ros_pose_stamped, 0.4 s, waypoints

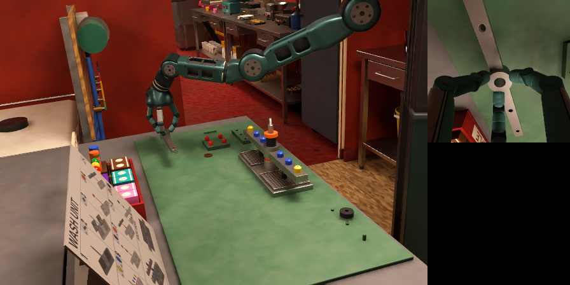R 723 12 971, 0 0 -100, -96 29 0, 28, tips 0 -23 152, 22 13 152, -16 9 151. Base. Camera 184 1394 1487, 24 -90 -37, -97 -22 -9
pose: {position: {x: 0.7234, y: 0.0116, z: 0.9710}, orientation: {x: -0.596, y: 0.803, z: 0.002, w: 0.001}}
gripper: {position: 0.0281}
thumb: {thumb_x: 0.0000, thumb_y: -0.0228, thumb_z: 0.1518}
index: {index_x: 0.0221, index_y: 0.0127, index_z: 0.1518}
middle: {middle_x: -0.0163, middle_y: 0.0094, middle_z: 0.1510}
base: {forward: 0.0000, left: 0.0000, turn_left: 0.000}

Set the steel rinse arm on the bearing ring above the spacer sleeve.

pose: {position: {x: 0.7229, y: 0.0119, z: 1.0146}, orientation: {x: -0.597, y: 0.802, z: 0.003, w: -0.001}}
gripper: {position: 0.0131}
thumb: {thumb_x: 0.0000, thumb_y: -0.0028, thumb_z: 0.1418}
index: {index_x: -0.0049, index_y: -0.0033, index_z: 0.1358}
middle: {middle_x: 0.0077, middle_y: -0.0026, middle_z: 0.1360}
base: {forward: -0.0001, left: 0.0000, turn_left: 0.001}
